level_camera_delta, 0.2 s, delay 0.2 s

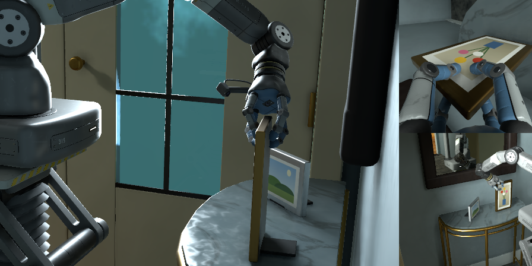R 127 223 942, -10 71 -70, 80 47 37, 22, tips 0 -18 122, 17 0 122, 0 18 122, -17 0 122. Camera 1154, 1 23 97, 100 -4 0

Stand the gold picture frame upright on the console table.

R500503498501500500529t500484500i516500500m500515500r484500500
